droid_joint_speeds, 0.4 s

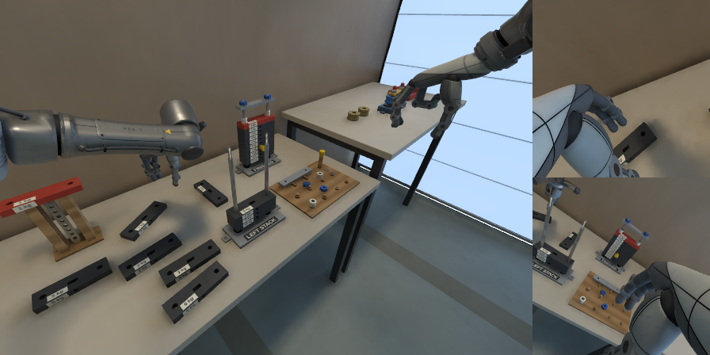R joints 109 107 -86 119 110 -64 11, 534 -422 372, 0 0 -100, 90 43 0, 61, tips 12 12 134, 26 90 136, 7 90 136, -11 43 71. L joints 97 38 -99 84 75 -91 120, 758 178 155, -7 5 -100, -56 -83 0, 62, tips 12 -12 134, 25 -90 136, 7 -90 136, -11 -43 71. Torso joints 617. Base. Head -11 36. Camera 142 -19 571, 79 -15 -59, -19 -98 0

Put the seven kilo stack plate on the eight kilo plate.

[-0.01, 0.00, -0.01, 0.00, 0.00, 0.01, 0.00, 0.41, 0.000, 0.000, 0.000, 0.000, 0.000, 0.000, 0.000, 0.000, 0.000, 0.000, 0.000, 0.000, -0.26, 0.23, -0.10, 0.12, -0.19, 0.15, 0.12, 0.41, 0.000, 0.000, 0.000, 0.000, 0.000, 0.000, 0.000, 0.000, 0.000, 0.000, 0.000, 0.000, 0.003, 0.000, 0.000, 0.000, 0.00, 0.00]
